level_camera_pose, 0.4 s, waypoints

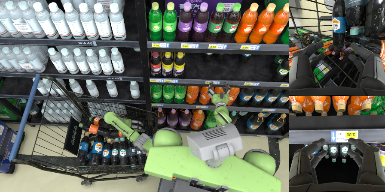R 381 1352 769, 8 25 97, -100 1 8, 59, tips 19 -37 146, 18 38 147, -18 38 147, -18 -37 146. L -146 1717 641, 65 76 -2, -76 65 4, 70, tips 19 43 147, 18 -43 147, -18 -43 147, -18 43 147. Base. Camera 2432, -5 88 47, 100 5 0
R595838442508525597400501508059t500500500i500500500m500500500r500500500 L463929410565576498424565504070t500500500i500500500m500500500r500500500 B500500500

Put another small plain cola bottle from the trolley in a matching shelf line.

R595841442508525597400501508059t500500501m500500499 L463933410564576498424564504070i500499500m500499500
